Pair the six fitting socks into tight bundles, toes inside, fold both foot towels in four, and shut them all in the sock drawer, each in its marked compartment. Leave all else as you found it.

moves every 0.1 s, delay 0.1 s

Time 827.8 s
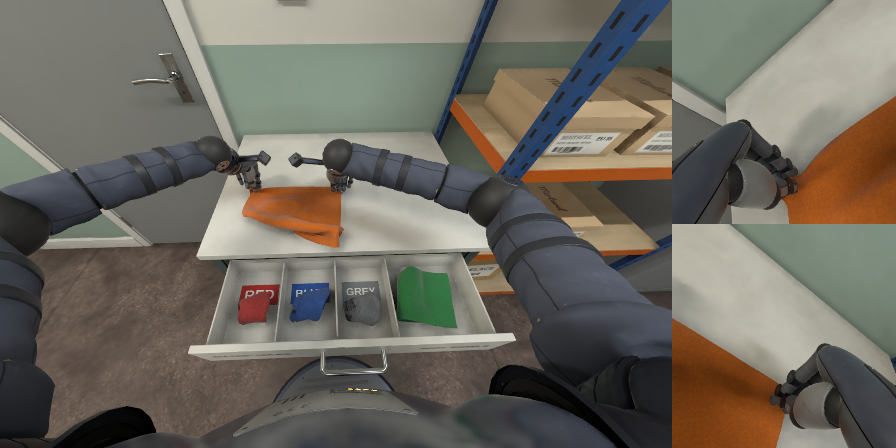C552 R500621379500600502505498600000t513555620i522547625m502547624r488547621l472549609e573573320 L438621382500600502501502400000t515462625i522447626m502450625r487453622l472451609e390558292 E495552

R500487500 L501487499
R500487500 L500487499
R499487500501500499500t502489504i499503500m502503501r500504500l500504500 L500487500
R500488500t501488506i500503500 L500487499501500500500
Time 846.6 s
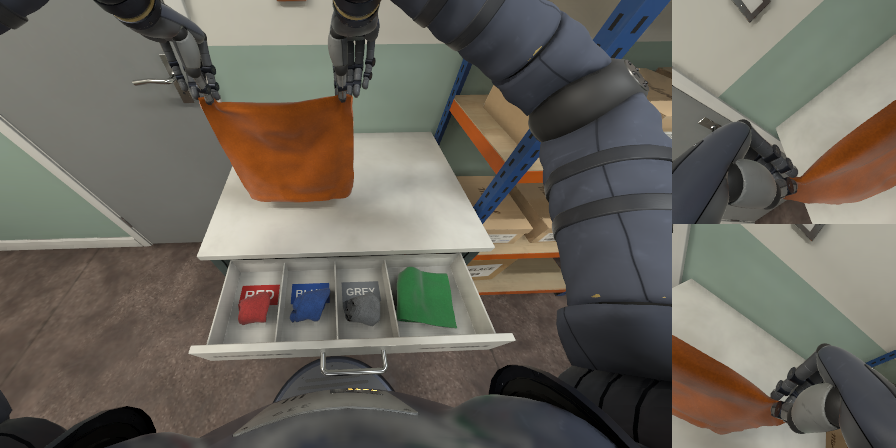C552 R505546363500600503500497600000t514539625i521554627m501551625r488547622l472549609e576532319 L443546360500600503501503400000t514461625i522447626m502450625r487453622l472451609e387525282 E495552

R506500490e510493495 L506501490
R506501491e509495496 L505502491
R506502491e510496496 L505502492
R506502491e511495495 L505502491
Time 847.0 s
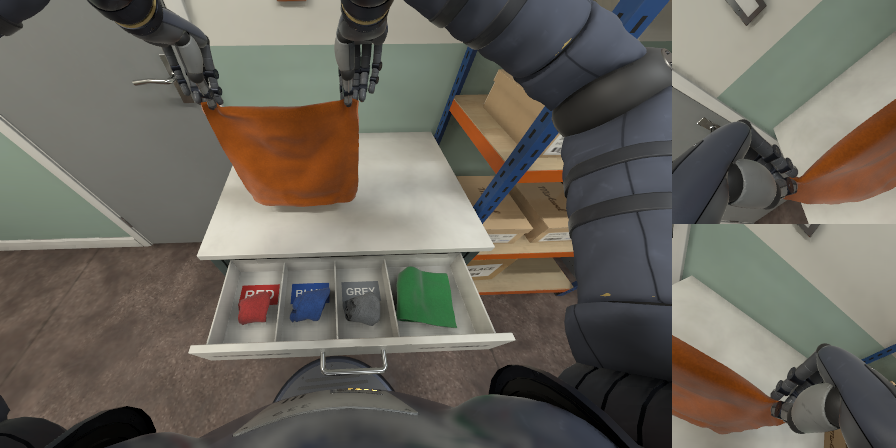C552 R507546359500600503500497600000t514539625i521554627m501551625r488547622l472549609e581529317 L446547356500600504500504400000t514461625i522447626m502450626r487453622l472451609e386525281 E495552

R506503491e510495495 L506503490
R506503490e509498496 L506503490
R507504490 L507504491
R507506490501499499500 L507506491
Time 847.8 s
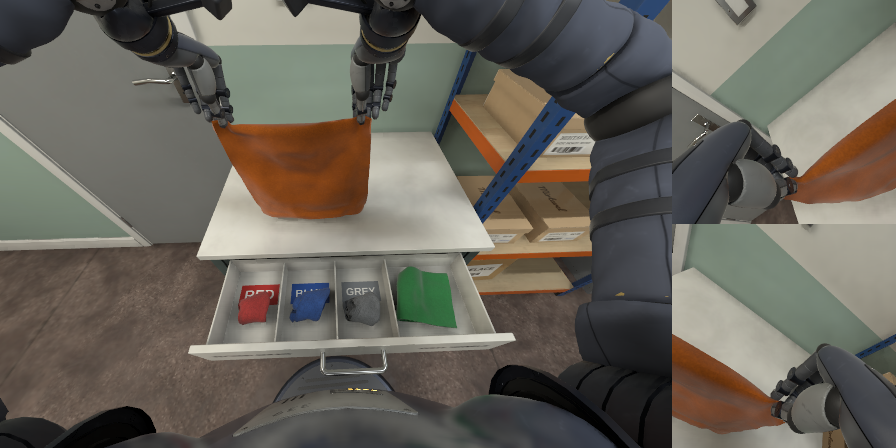C552 R513551351501600505499495600000t514539625i521554627m501551625r488547622l472549609e589531315 L451552349500600505500505400000t514461625i522447626m501450626r487453622l472451609e385527280 E495552

R502512501 L502511501
R502513504501500500500 L502512504501500500500
R502514506502500500500 L502514506502500500500
R502514507502500500500 L502514507502500500500
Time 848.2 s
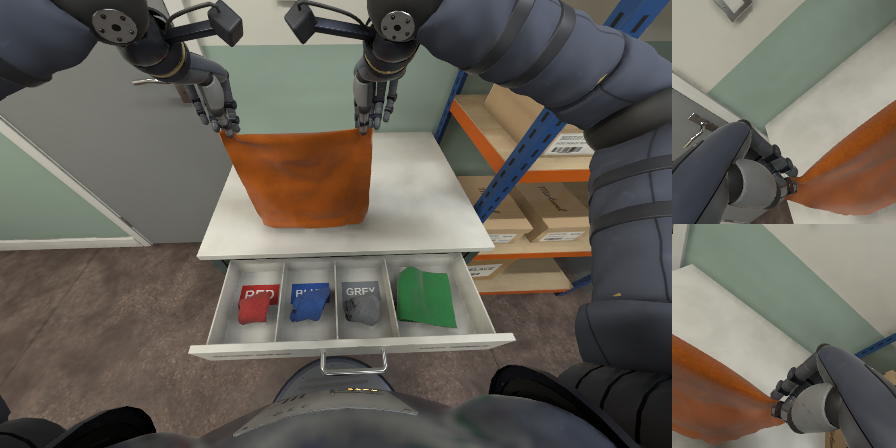C552 R514557353500600507499493600000t514540625i521554627m501551625r488547622l472549609e591534315 L452557350500600508500508400000t514461625i522447626m501450626r487453622l472451609e384529281 E495552

R502512508502500500500 L501513508502500500500
R501511508502500500500 L501512509502500500500
R500511509502500500500 L501510509502500500500
R500510510502500500500 L500509510502500500500
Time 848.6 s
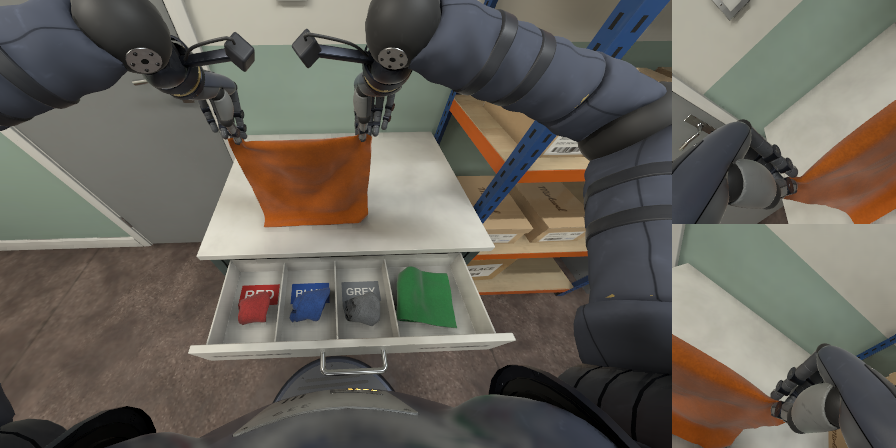C552 R514562357501600510499490600000t514540625i521554627m501551625r488547622l472549609e592537315 L453563354500599510500510401000t514461625i522447626m501450626r487453622l472451609e385532283 E495552

R500510511502500500500 L500509511503500500500
R500509512502500500500 L500509512
R500508513502500500500e500502500 L499509513502500500500e502503504
R499508514502500500500 L499509514502500500500e502502503
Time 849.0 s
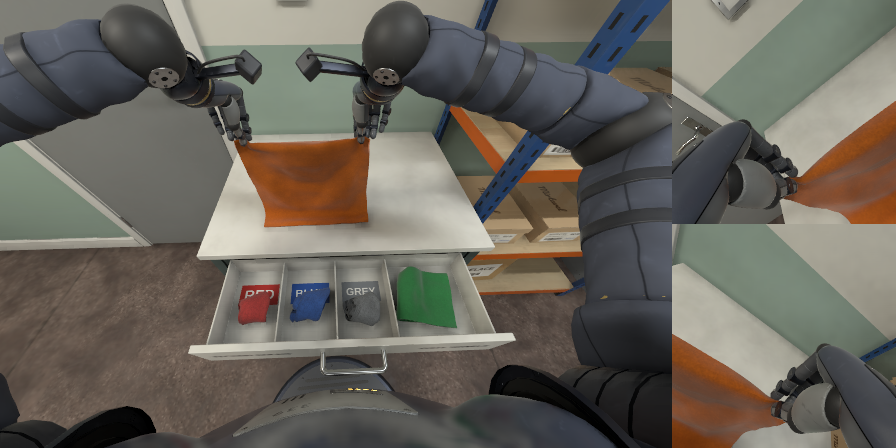C552 R514567362501599512499488599000t514540625i521554627m501551625r488547622l472549609e592540315 L452567360500599513500513401000t514461625i522447626m501450626r487453622l472451609e385534284 E495552

R499508513503500501500 L499508513503500500500
R500509513 L499508513
R500509513502500500500e499509502 L500508513502500500500
R499508513502500500500e496509503 L500508513502500500500
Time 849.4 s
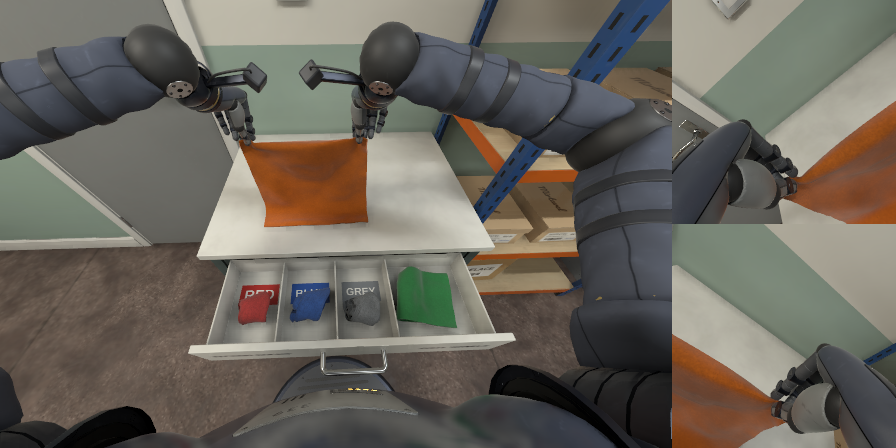C552 R514570368500599516499484599000t514540625i521554627m501551625r488547622l472549609e591543316 L452571366500599516500516401000t514461625i522447626m501450626r487453622l472451609e386536286 E495552

R499508512502500500500e498509502 L499508513503500500500
R500508512503500500500 L499508512
R500508512 L500508512502500500500
R500507513502500500500 L500507513502500500500
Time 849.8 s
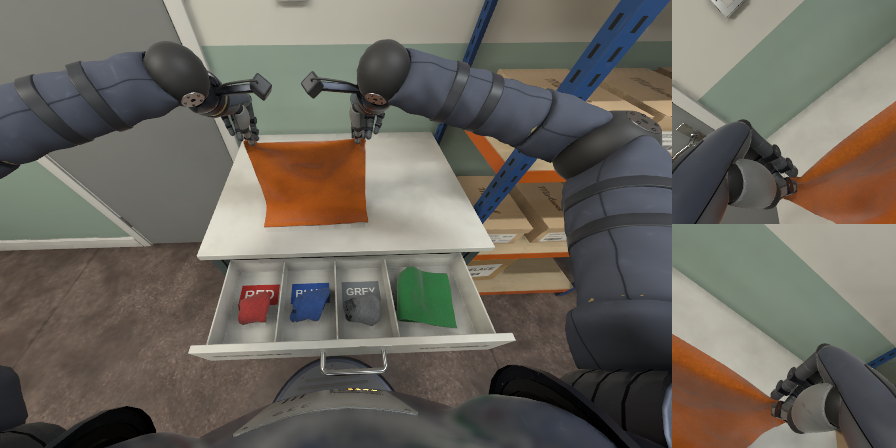C552 R514574374500598519499481598000t514540625i521554627m501551625r488547622l472549609e590546317 L452574372500598519500519402000t514461625i522447626m501450626r487453622l472451609e388538288 E495552

R499507513502500500500 L500508513502500500500
R499507513502500500500 L499507512503500500500
R500507512502500500500 L499507512
R500507512503500500500 L499507512502500500500
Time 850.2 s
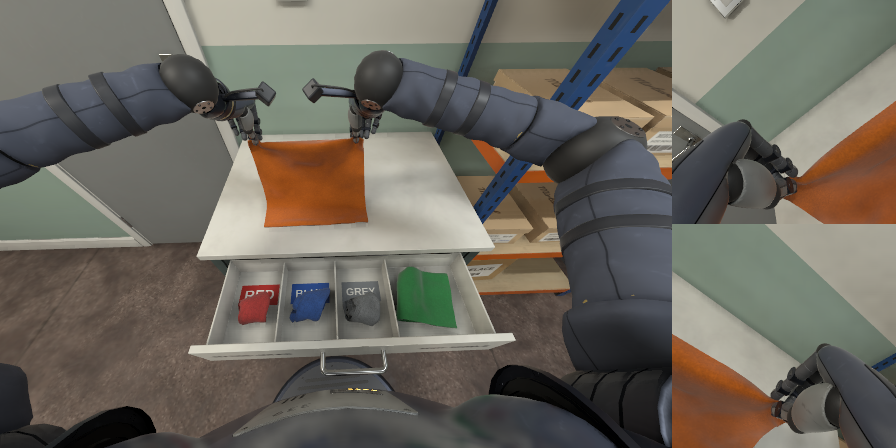C552 R513577380500598521499479598000t514540625i521554627m501551625r488547622l472549609e589548318 L452577377500598522500522402000t514461625i522447626m501450626r487453622l472451609e389541290 E495552

R500507512 L500506513502500500500
R500507512502500500500 L500506513502500500500
R500506512502500500500 L500506512502500500500
R499506512502500500500 L500506511502500500500
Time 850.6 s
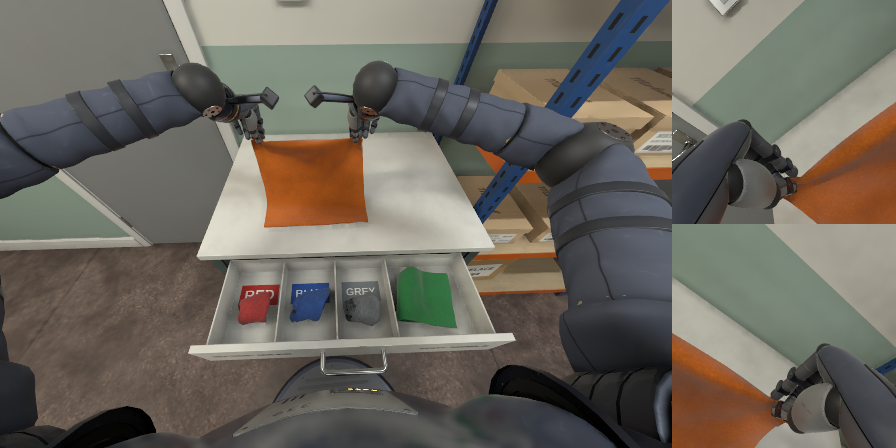C552 R513580385500597524499476597000t514540625i521554627m501551625r488547622l472549609e588550318 L452580383500597525500525403000t514461625i522447626m501450626r487453622l472451609e391543292 E495552

R499505511502500500500 L499506511502500500500e504502504
R500506511 L499506511502500500500t506460479e505500504
R500506511501500500500e497500501 L500505511
R500506511502500500500 L500505511501500500500
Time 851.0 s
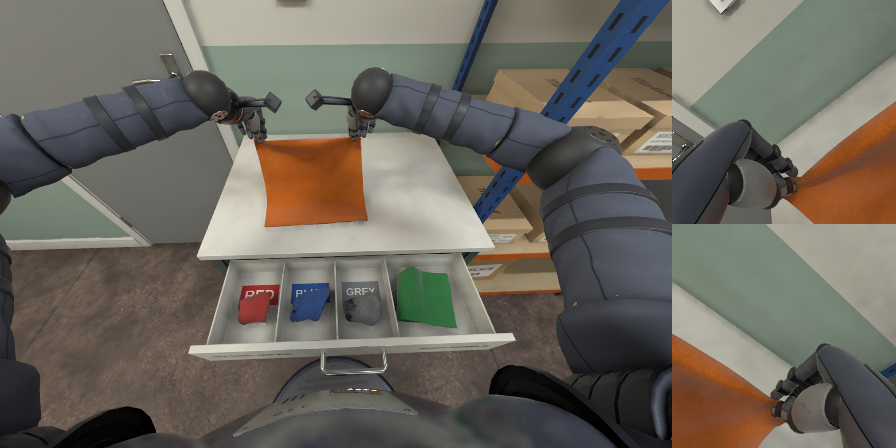C552 R513583390501597526499474597000t514540625i521554627m501551625r488547622l472549609e586551319 L451583388500596527500527404000t514461625i522447626m501450626r487453622l472451609e394543294 E495552

R500504511 L500504511502500500500
R499505510501500500500 L500505510
R499505510501500500500 L500505510502500500500
R500505510502500500500 L499504511
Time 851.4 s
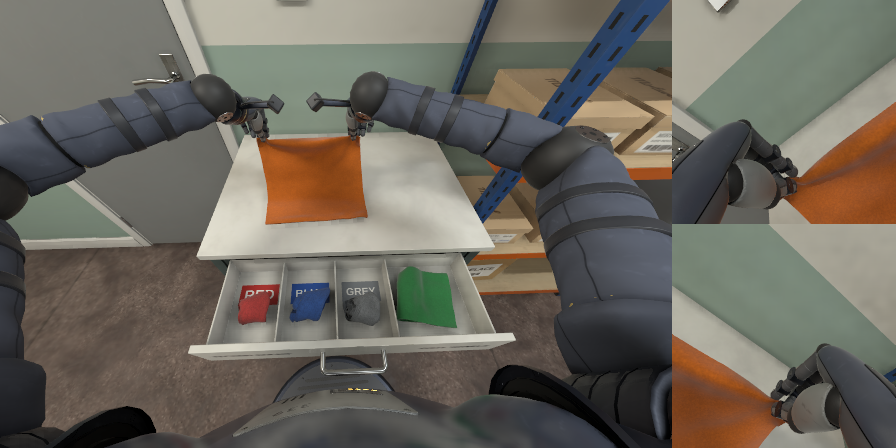C552 R513585395500596528499472596000t514540625i521554627m501551625r488547622l472549609e584552319 L451585393500596529500529404000t514461625i522447626m501450626r487453622l472451609e396545296 E495552

R501504510 L499504510
R500504509502500501500 L500504509502500500500
R499504509 L500504509
R499504509501500500500 L500504509
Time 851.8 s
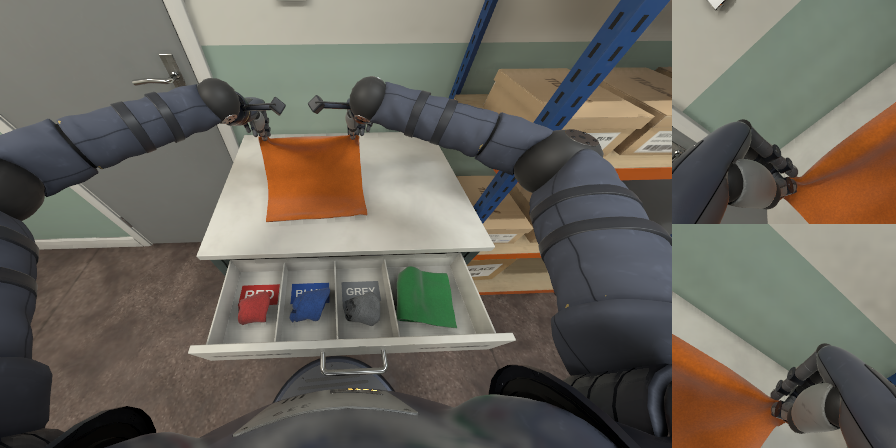C552 R513587400500595530499470595000t514540625i521554627m501551625r488547622l472549609e583554320 L451587397500595531500531405000t514461625i522447626m501450626r487453622l472451609e398547298 E495552

R500503508 L500503508501500500500
R500502505501500500500 L500502505
hold
hold
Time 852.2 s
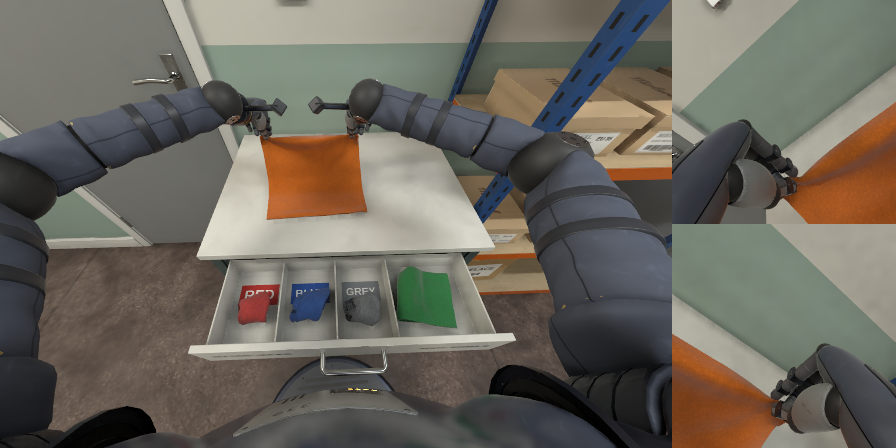C552 R512588402500595531499469595000t514540625i521554627m501551625r488547622l472549609e581555320 L451588400500595531500531405000t514461625i522447626m501450626r487453622l472451609e399548299 E495552

hold
hold
hold
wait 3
R501502499501499500500 L501502497501499500500
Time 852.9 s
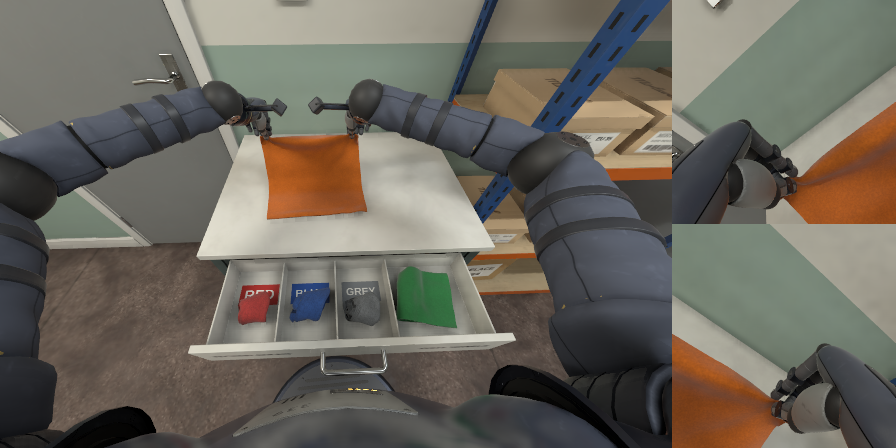C552 R512588402500595531499469595000t514540625i521554627m501551625r488547622l472549609e582555320 L451588400500595531500531405000t514461625i522447626m501450626r487453622l472451609e399548299 E495552

R502505497501498500500 L502505494502498500500
R503506496501498500500 L502506492502498500500
R502506496502498500500 L502505492
R501506495502497500500 L501506492501498500500
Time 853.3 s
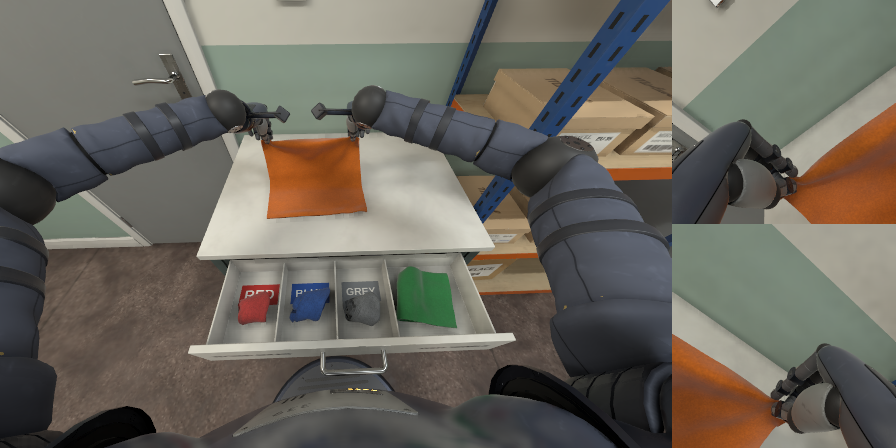C552 R513590401499594533497467594000t514540625i521554627m501551625r488547622l472549609e584556319 L452590397499594534502534406000t514461625i522447626m501450626r487453622l472451609e397549298 E495552

R502506495502497500500 L501507491502498500500
R502507495502497500500 L502507490502498500500
R502507494502497500500 L502507490502498500500
R502507493502498500500 L502507490502498500500
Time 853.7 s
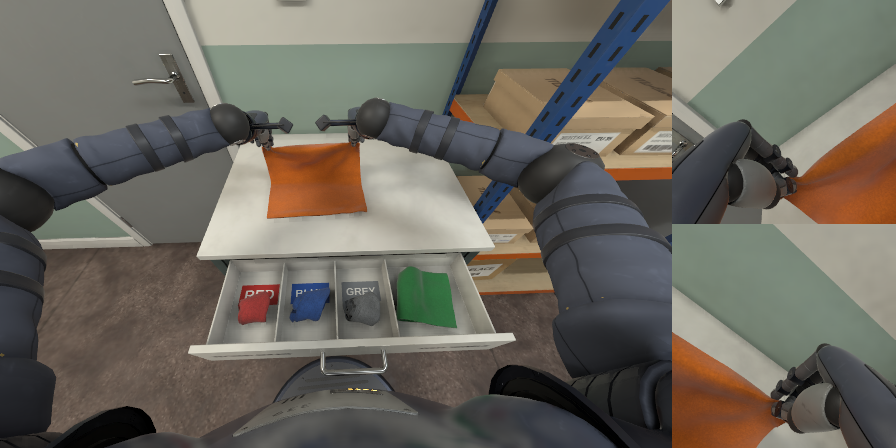C552 R514593399497593536492464593000t514540625i521554627m501551625r488547622l472549609e588559318 L453593393498593536505536407000t514461625i522447626m501450626r487453622l472451609e396552297 E495552

R502507492502498500500e509501496 L502508490502498500500e495502498
R502508491503499500500 L501508490503499500500
R502507490503500501500 L501507489503500500500
R501508489503500501500 L501509488503500501500
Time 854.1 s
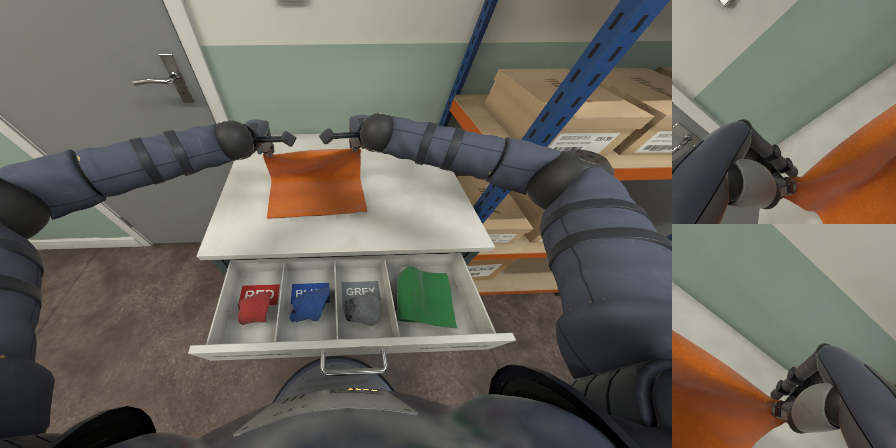C552 R515597395496592539491460591000t514540625i521554627m501551625r488547622l472549609e591561316 L453597389498592540506540409000t514461625i522447626m501450626r487453622l472451609e393554295 E495552

R501507488504500500500 L501508488503500501500
R501509487504500500500 L501508488503500500500
R501508487503500500500 L501508488504500500500
R501509487503500500500 L501508488503500500500
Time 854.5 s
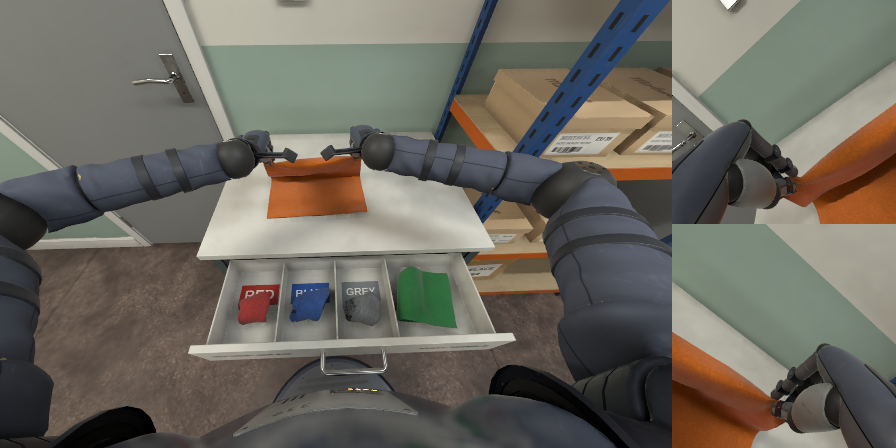C552 R515600390496589545491455589000t514540625i521554627m501551625r488547622l472549609e594564314 L454600384497589545506545411000t513461625i522447626m501449626r487453622l472451609e391557293 E495552

R501508488503500500500 L501509488503500500500
R501509488503500500500 L502508488503500500500
R501509488 L501509488503500500500
R501508488502500500500 L501508488503500501500e496503496
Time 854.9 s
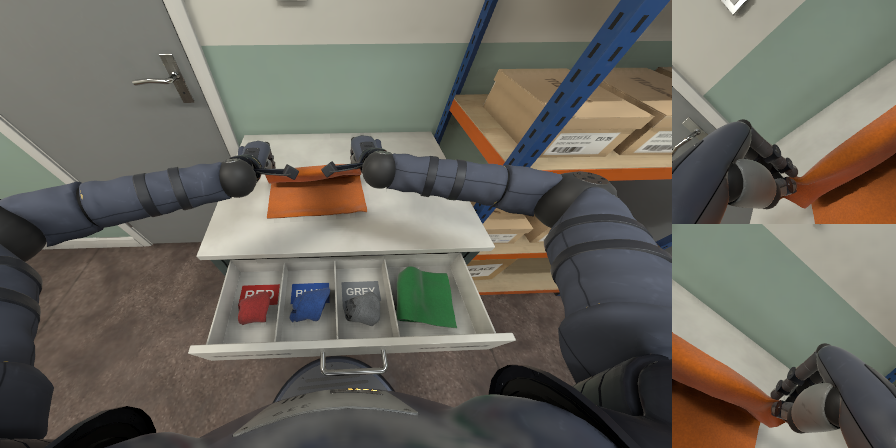C552 R515604384496588548491452587000t514540625i521554627m501551625r488547622l472549609e596568313 L454604378497587549506549413000t513461625i522447626m501449626r487453622l472451609e389561290 E495552

R501508488503500501500 L501508488502500501500
R502508489503500501500 L501507489502500500500
R502508489502500500500e503504497 L502509489502500500500
R500507489502500500500e504503497 L501509490503500500500
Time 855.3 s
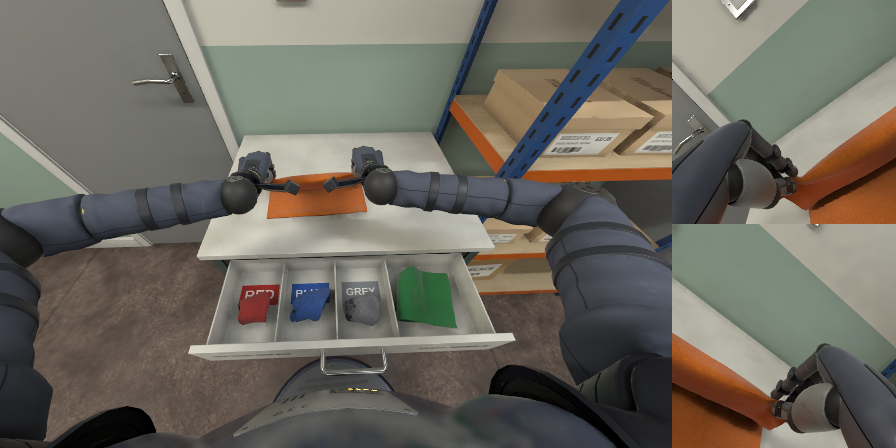C552 R516607380495586552492448585000t514540625i521554627m501551625r488547622l472549609e598571311 L455607374496585552506552415000t513461625i522447626m501449626r487453622l472451609e388564289 E495552

R500508490503500500500e503505497 L501508490
R501509490 L501508490502500500500
R502508491502500500500 L501508490502500500500
R501508492 L501508491
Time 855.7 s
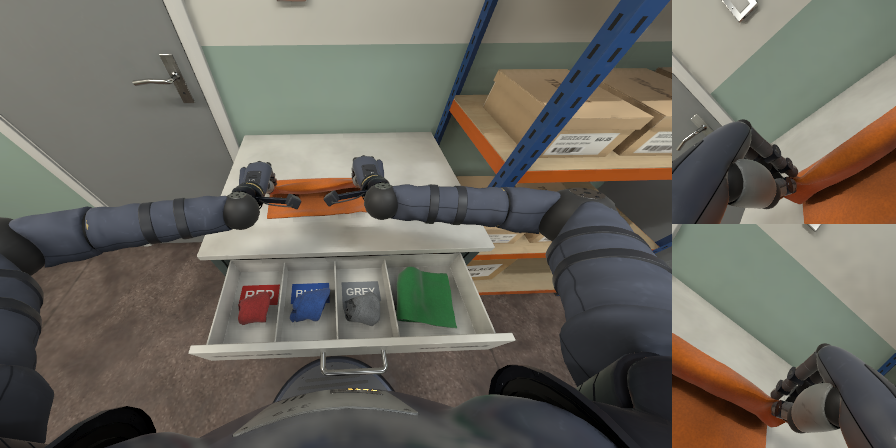C552 R517611375495584555492445583000t514540625i522555627m501551625r488547622l472549609e600573309 L455611369497584555506555417000t513461625i522447626m501449626r487453622l472451609e387567287 E495552

R500508492501500500500 L501508492501500500500
R501507492501500500500 L501507493502500500500
R501507492501500500500 L500507493
R501507493501500500500 L500507493501500501500
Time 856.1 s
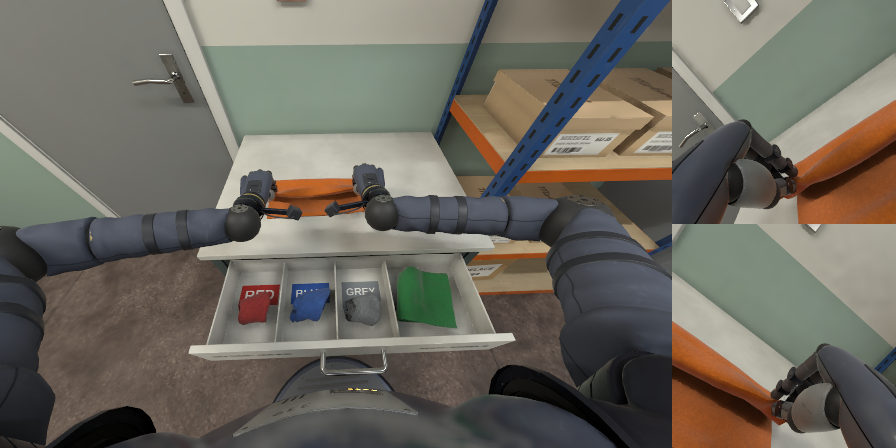C552 R517614372495583556492444582000t514540625i522555627m501551625r488547622l472549609e600576308 L456614366497582556506557418000t513461625i522447626m501449626r487453622l472451609e386570286 E495552

R500506494501500500500 L501506494
R500504497 L501504496
hold
hold
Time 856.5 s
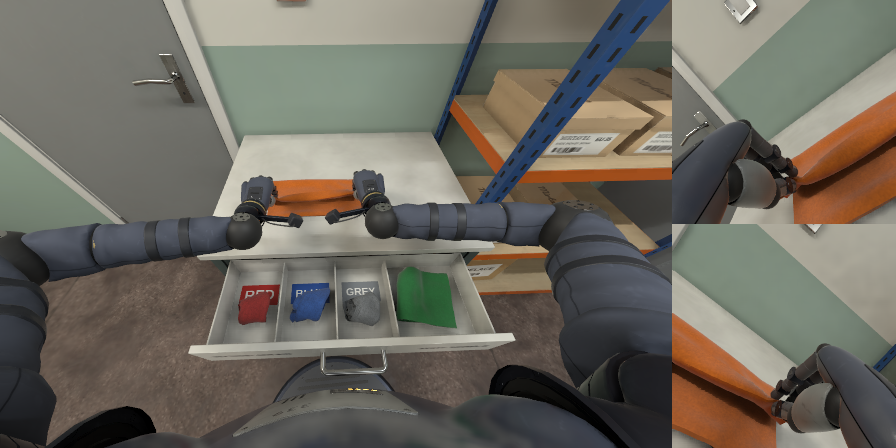C552 R517616371495582557492443582000t514540625i522555627m501551625r488547622l472549609e600577307 L456616364496582557505557418000t513460625i522447626m501449626r487453622l472451609e386571286 E495552

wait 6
R500502500 L500502498
R500504500501500501500 L500504496
R500505500 L500505494501500500500
R500505500 L500505494
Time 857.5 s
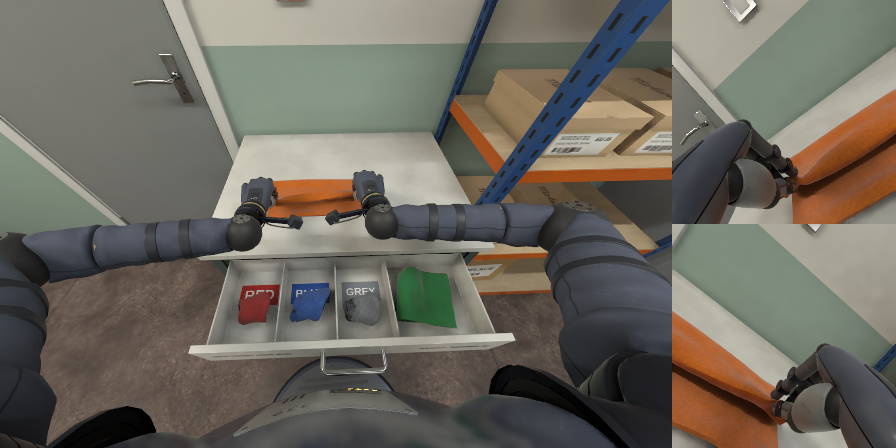C552 R517617371494582557492442581000t514540625i522555627m501551625r488547622l472549609e600578307 L456617363496582557505557418000t513460625i522447626m501449626r487453622l472451609e386572285 E495552

R499505500 L500506494
R499505500 L500505495
R500503500 L500503497
Le500498501
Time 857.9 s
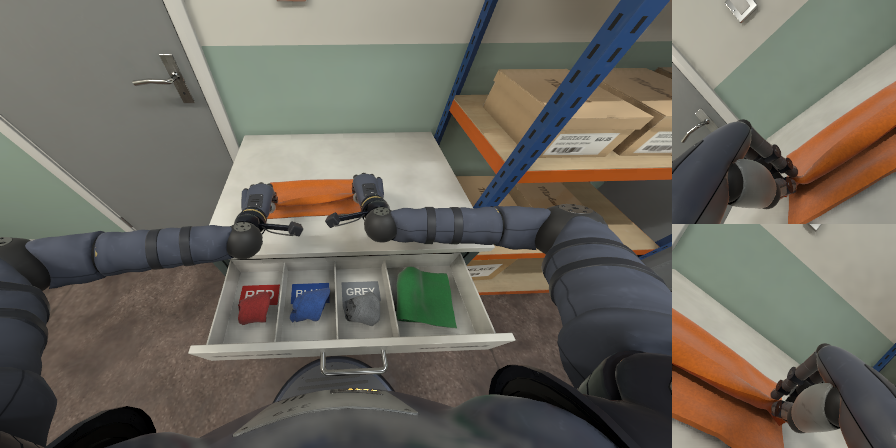C552 R517619371494582557492442581000t514540625i522555627m501551625r488547622l472549609e600579307 L456619361496582558505558419000t513460625i522447626m501449626r487453622l472451609e386573284 E495552

hold
hold
Rt506538480 L500500499
Rt504527487i498484493m503495496r499505501l499505501 Lt505472487i498515494m503506496r500495500l499495501
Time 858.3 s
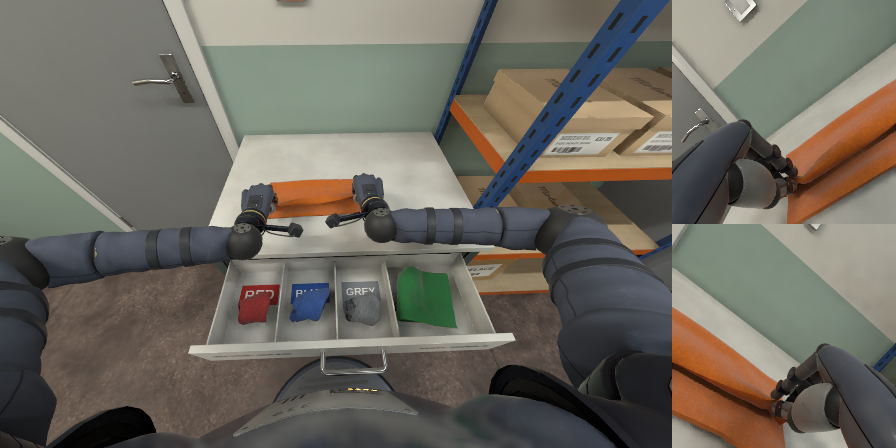C552 R517619371494582557492442581000t514540625i522555627m501551625r488547622l472549609e600579307 L456619361496582558505558419000t513460625i522447626m501449626r487453622l472451609e386573284 E495552

R500500499t502504496i499500498m503507499r500510500l499512501 L500500499t503495496i499497499m503493499r500490500l498488501
Rt501488499i500510499m502514500r499521502l500517500 L500499499t502511499i499488499m502486499r499478502l499481501
R500500498t501485500i501515500m501514500r500515500 L501499498t501515500i498485500m501487499r500484500l501487500
Rt501484501i500512499m500510500r500509499 Lt500516501i498487499m501489500r501492499l501494499
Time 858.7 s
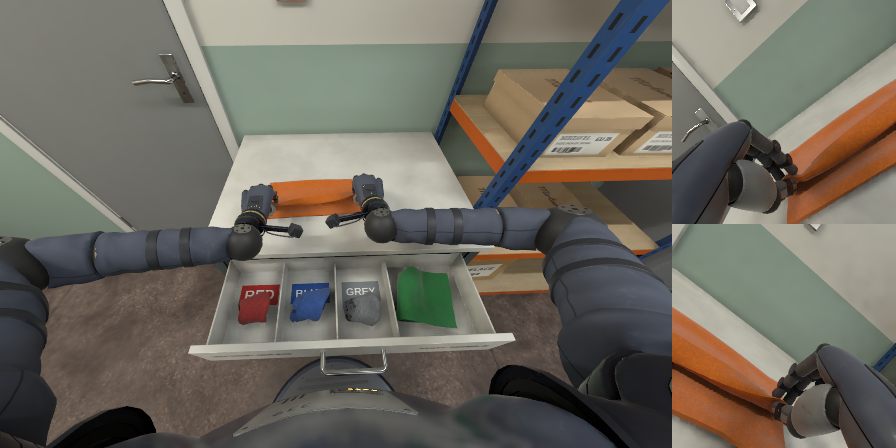C552 R517619371494582557492442581011t515535623i521560626m504562625r487563623l472563610e600579307 L456619360496582558505558419010t515465624i522440626m504439625r487437623l471435610e386573284 E495552

Rt500494500i500504499m500504500l501505500 Lt500506500i499495499m500496500r501498499l501497499
R500499499t500499500m500500501 L500500499t500501500
Ri500499500m500499500 L500500499499500499500t500499500i500501500
Rt500505500r500497500l500497500 L500499499
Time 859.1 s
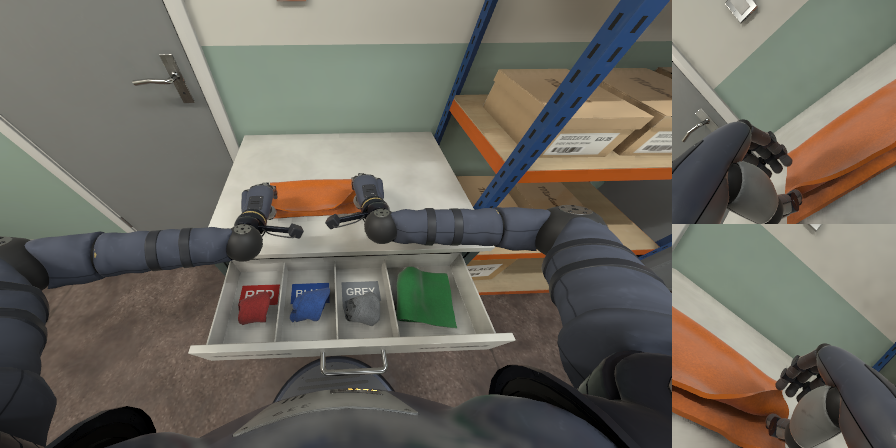C552 R517619370494582557492442581028t515525624i521568625m504568626r487567622l473570610e600579307 L456619360496582557506558418027t515474624i521432625m504432625r488432622l472431609e386573284 E495552

Rt501511498i500497499m500499499 L500499499
Rt501515496i500494498m500497499
Rt501510497i500495499r500498500l500498500
Rt500502500i500499500m500499500
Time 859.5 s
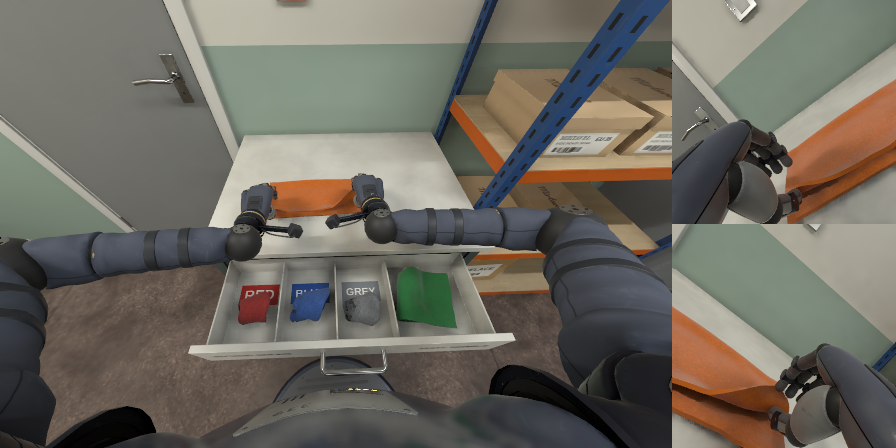C552 R517619370494582557492442581011t516538621i521563624m504565624r487564622l472566610e600579307 L456619360497582557506557418027t515474624i521432625m504432625r488432622l472431609e386573284 E495552

R500500499t499496502r500498500l500498500
R500500498t499495502i500502501 L500500499
R501500495499499500500t499489503i500504502m500502501r500505500l500505500e502496500 L501500496
R501500492498499500500t499490502 L501499493499501500500
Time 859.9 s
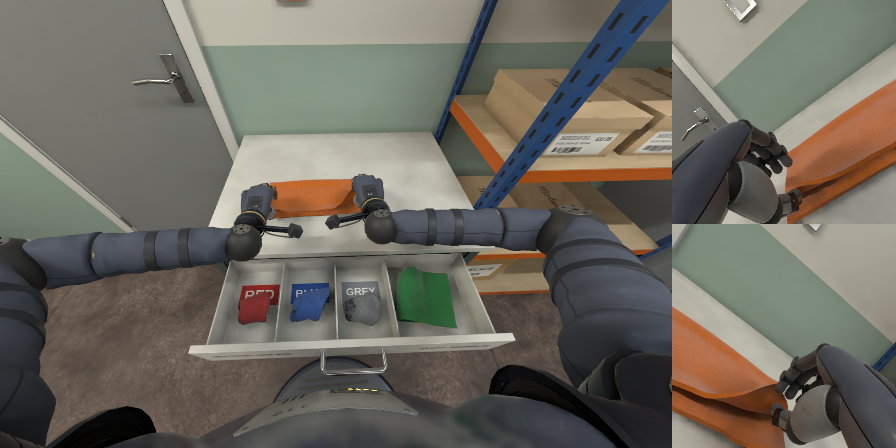C552 R517619369494582557492443581015t515535623i521565625m504565624r487563622l472565610e601579307 L456619359497582557506557418027t515474624i521432625m504432625r488432622l472431609e385573284 E495552

R501499492t500493501 L501499493
Rm500501500
hold
hold
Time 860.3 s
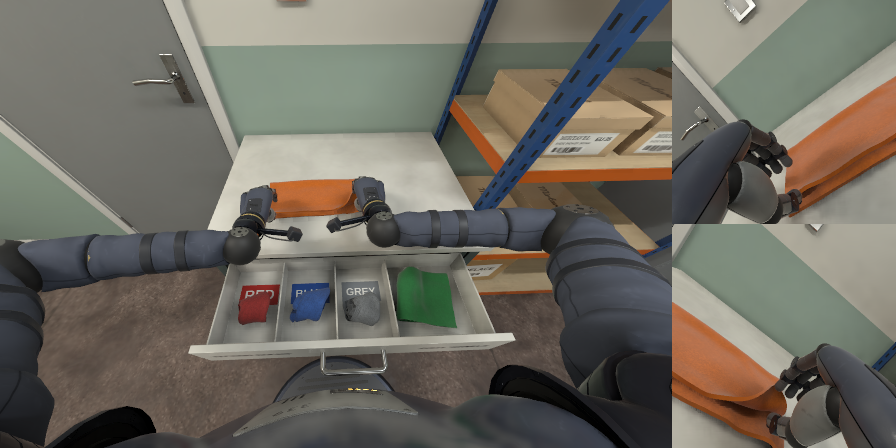C552 R517619367494583556491444582026t515527624i521567626m504567625r487568622l472570610e601579306 L456619357497583556505556418027t515474624i521432625m504432625r488432622l472431609e385573283 E495552

R500500496499500500500 L500499496499500500500
R501499491 L500499492
R501499489499500500500 L500498490499500500500
R501499489498501499500 L499497490498500501500
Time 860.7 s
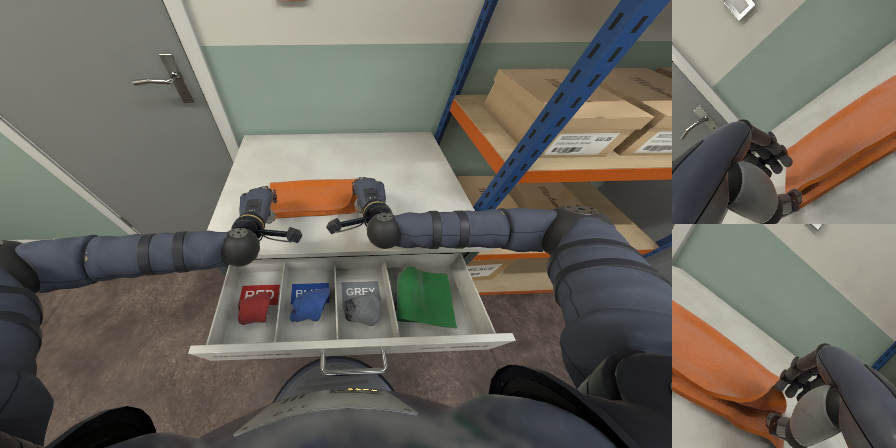C552 R517619364494583555491445583026t515526624i521567626m504567625r487568622l472570610e602579306 L457619355497583555505555417027t515474624i521432625m504432625r488432622l472431609e384573282 E495552

R501499489497501499500 L499496491497499501500
R501498489 L499496491497499500500
R501496489497500500500 L499494490497500500500
R501494488496500500500 L498492490496500500500
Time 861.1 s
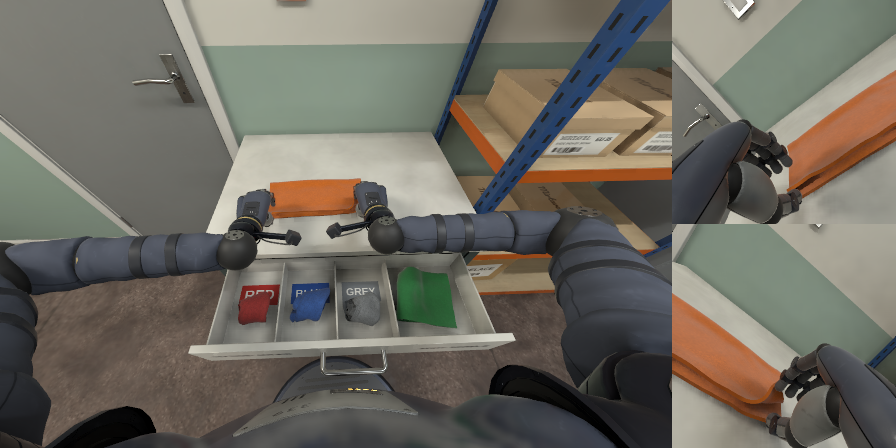C552 R518618359495585552492447585026t515526624i521567626m504567625r487568622l472570610e603579305 L456617351496585552506552415027t515474624i521433625m504432625r488432622l472431609e383571281 E495552

R501492488496500499500 L497490491496500500500
R501491489496500499500e502491502 L497488492496500499500
R501489491496500500500 L498487492496500499500
R501489493495500500500 L497488493496500500500
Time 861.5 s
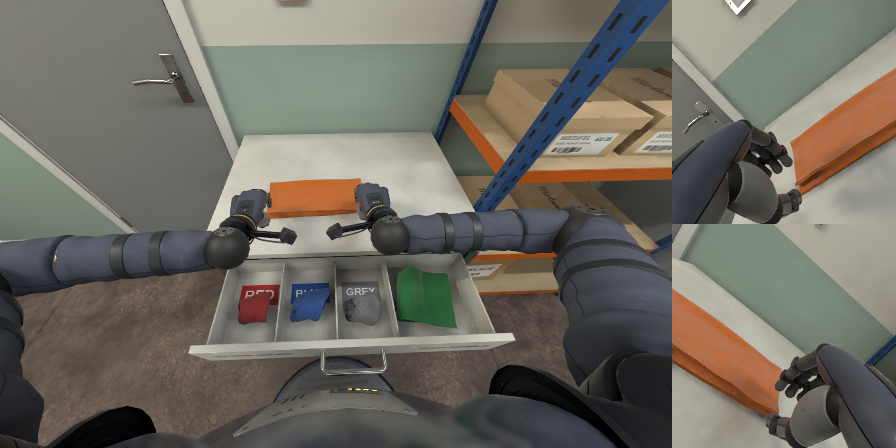C552 R518615354495588547491453588026t515526624i521567626m504567625r487568622l472570610e604576305 L455613347497588547506547412027t515474624i521433625m504432625r488432622l472431609e380568279 E495552

R500489495495500499500 L496488494495500500500e495488497
R499489497495499499500 L495488494495500500500e495486497
R499489498495498499500 L494489495496500500500
R499489499495498499500 L494490495496500500500
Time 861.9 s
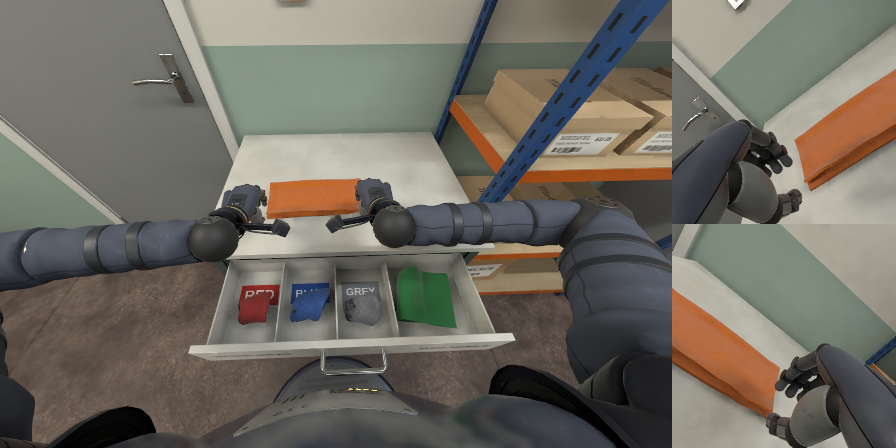C552 R518610352496592540490460591026t515526624i521567626m504567625r487568622l472570610e604572306 L453607344497591541506541409027t515474624i521433625m504432625r488432622l472431609e378562278 E495552

R499488499495498500500 L494489495496500500500
R499488499495499500500 L493490496496500500500
R499489499495499499500 L493491497496500500500
R498490500495499499500 L492491498496500500500
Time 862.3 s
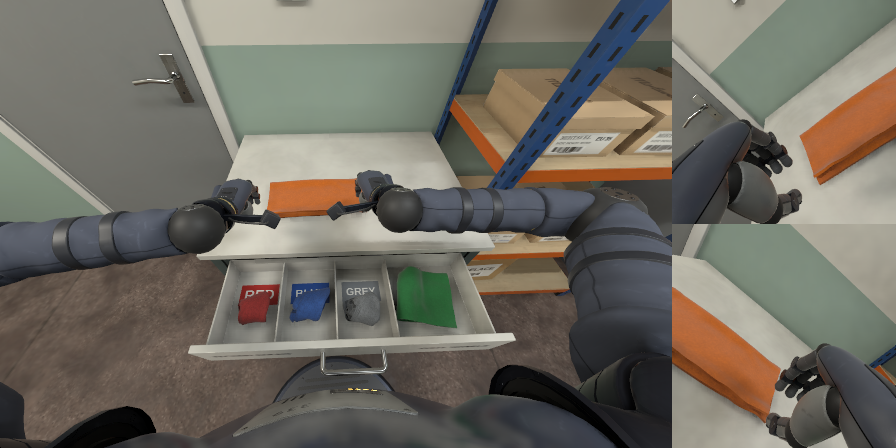C552 R518605351496594533488467593026t515526624i521567626m504567625r487568622l472570610e604568307 L450603341497594535506535407027t515474624i521433625m504432625r488432622l472431609e376559275 E495552

R498490500496499500500e499489503 L493492498497500499500
R498490500497499500500 L494492498498500499500
R499494500498499500500 L496495499
hold
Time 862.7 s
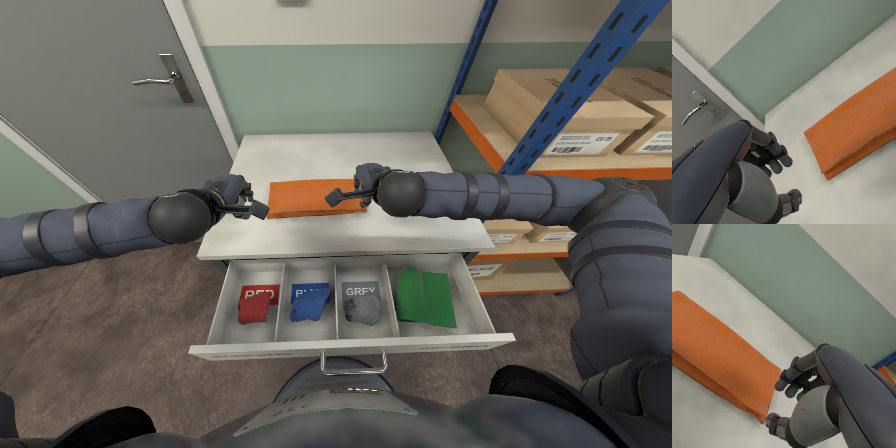C552 R517601351496596528486472595026t515526624i521567626m504567625r487568622l472570610e604565308 L447600341498595531507531405027t515474624i521433625m504432625r488432622l472431609e374556272 E495552

hold
hold
hold
R498500502500496499500t500496500i500503500m500503500r500503500l500503500
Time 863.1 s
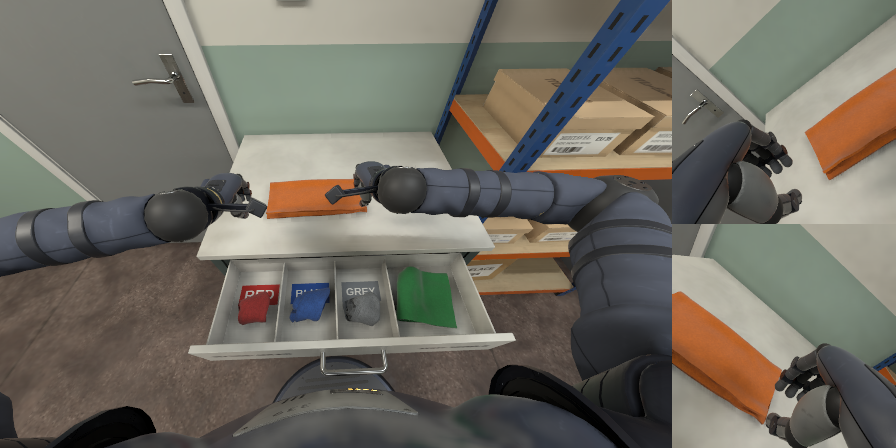C552 R517601351495596527485473595026t515526624i521567626m504568625r487568622l472570610e604565308 L447600341498595531506531405027t515474624i521433625m504432625r488432622l472431609e374556272 E495552

R496500505499493499500t500488500i500512500m500512500r500511500l500512500
R495500507498492499500t500481500i500520500m500516501r500519500l500519499
R494499507498491499500t500478500i500522499m500521500r501518501l500519498
R494499506499490499500t500484500m500516500r500516500l501511498
